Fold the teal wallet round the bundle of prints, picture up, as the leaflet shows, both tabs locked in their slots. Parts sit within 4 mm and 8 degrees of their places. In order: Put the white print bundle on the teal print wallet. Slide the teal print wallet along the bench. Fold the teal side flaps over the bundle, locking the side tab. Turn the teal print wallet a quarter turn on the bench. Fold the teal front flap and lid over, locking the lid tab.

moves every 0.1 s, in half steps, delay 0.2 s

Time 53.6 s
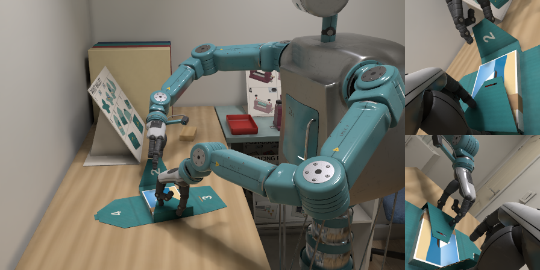C520 R468627534498591459496459409034t514513624i515580626m507544574e503567631 L479640497487599508582515445028t515483625i515424626m506457574e557593430

R518516453496498500500 L500496500502502506500
R515520465496500500500 L500498500502502504500
R509518476 L500500500502502502500
R504512488t501500500 L500500500502500502500i500500501
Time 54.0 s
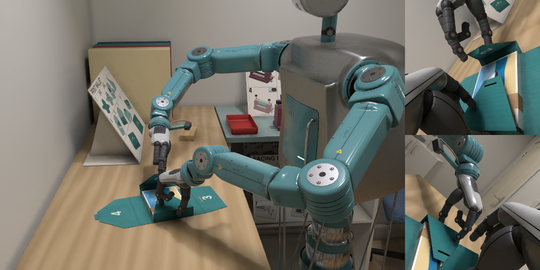C520 R472628522500591458500458409034t515513624i515580626m507544574e500569624 L479640497484598511581520445028t515483624i515424625m506457574e559593429

R502504496 L500500500
Li500499500
hold
hold
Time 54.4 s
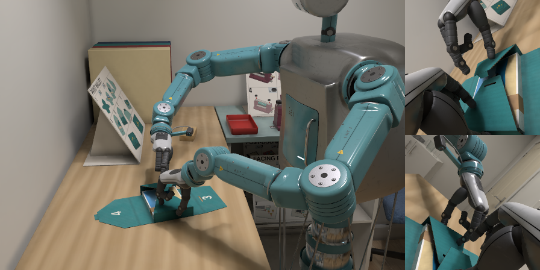C520 R474631519500590457500457410033t515514624i515580626m507544574e499571621 L479640497482598512580522445028t515483624i515424626m506457574e560594428

hold
R500504498
R502506496t500499500
R502508494
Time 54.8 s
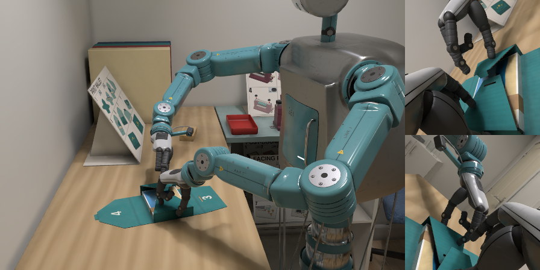C520 R474631519500590457500457410033t515514624i515580626m507544574e499571621 L479640497482598512580522445028t515483624i515424625m506457574e560594428

R502508494
hold
hold
R500502500
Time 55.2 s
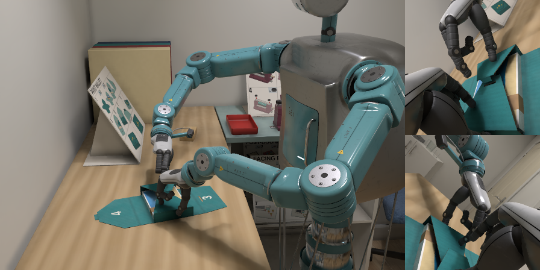C520 R474632518500590457500457410034t516513624i515580626m507544574e499572620 L479640497482598512580522445028t515483624i515423625m506457574e560594428

hold
hold
hold
Rt499499501
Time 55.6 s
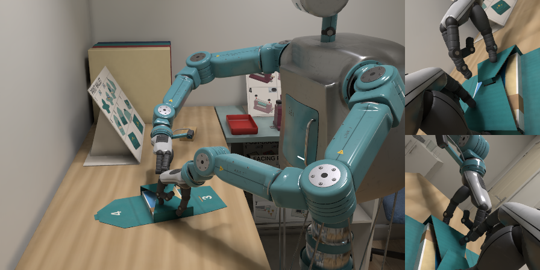C520 R474633518500590457500457410034t516513624i515580626m507544574e499572620 L479640497482598512580522445028t515483624i515423625m506457574e560594428

R500502500
Rt499499500
R500504498
hold
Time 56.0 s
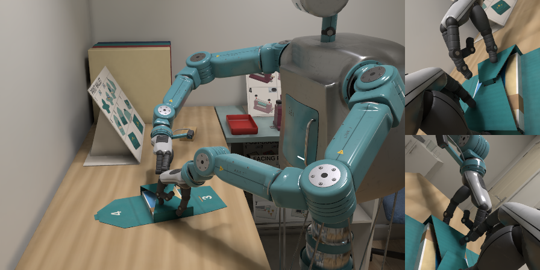C520 R474633518500590457500457410034t515513625i515580626m507544574e499572620 L479640497482598512580522445028t515483624i515423625m506457574e560594428

R502502498
R502502498
hold
R500504500
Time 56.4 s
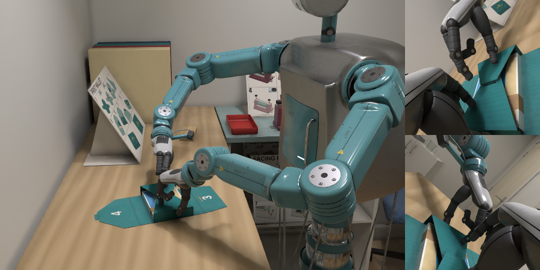C520 R474633518500590457500457410035t515513624i515580626m507544574e499573620 L479640497482598512580522445028t515483624i515423625m506457574e560594428

hold
Rt500501500
hold
hold
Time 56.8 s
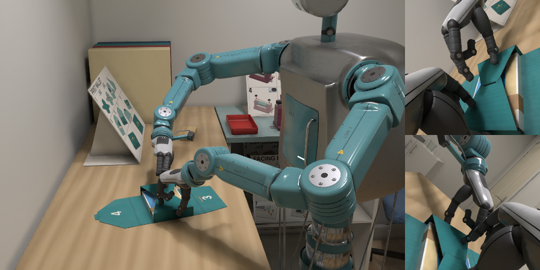C520 R474634518500590457500457410034t515513624i515580626m507544574e499573620 L479640497482598512580522445028t515483624i515423625m506457574e560594428

R500502498
L500500500500502502500
R500494500t501500500 L502496496506506510500
R500488504500498500500t500503500i500497500 L502494490515512518500
R503484516498490500500t500504500i500496500 L489494484517518519500
R507490532500482500500t500501500i500498500 L471498479517522517500
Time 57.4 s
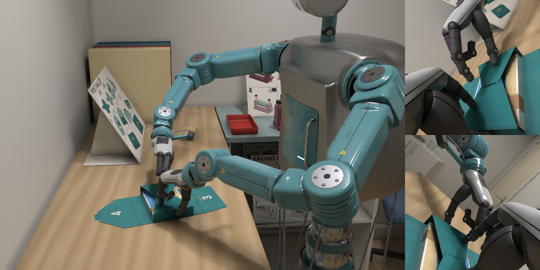C520 R474633518500590457500457410034t515514624i515580626m507544574e499573620 L479639497478596516577527443028t515483624i515423625m506457574e561594427

R506504560502476500500t500505499i500494499 L451500478510516514500e480484505
R505518576502474500500t500501500i500499500 L447500476506510508500
R508534560502478500500 L468502489
R513542530502482500500 L486500498502502502500
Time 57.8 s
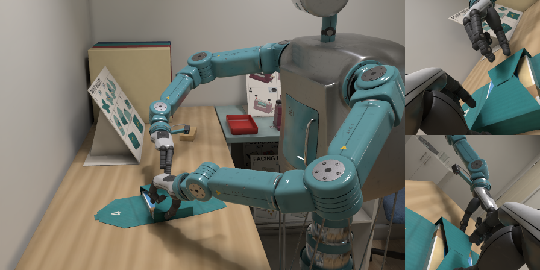C520 R476632527505590457513457411027t515518624i515575625m507544574e500573624 L472639493470591528566541437028t515483624i515423625m506457574e561590425

R518532503 L490504504
R522516491 L482504507
R526506489 L474504511
R530502491 L468500511
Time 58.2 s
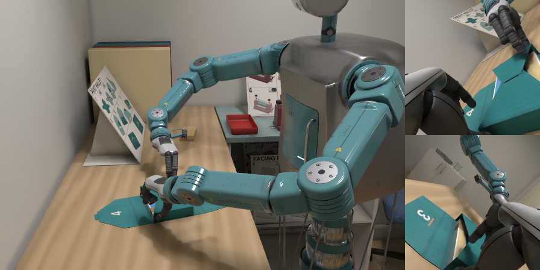C520 R479639532510591459522458412028t515517624i515576626m507544574e502577626 L468639492470591530565542436028t515483624i515423625m506457574e559592428

R536500487 L464500513
R539500483 L463500515
R541500479 L461500521
R541500475 L459500527
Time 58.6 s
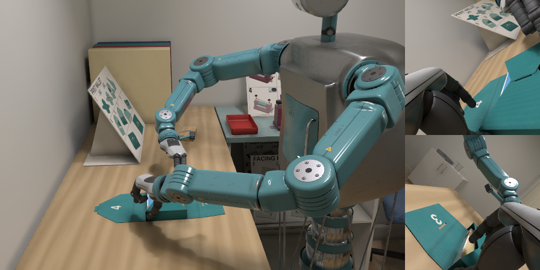C520 R486640530510591459522458412029t515516624i515576626m507544574e503577627 L461639495470591530565542436028t514483624i515423625m506457574e554594434

R539500467t500502500 L459500533
R537500461 L463500537
R533500459 L467500539t502499501
R527500457 L473500543e471490541
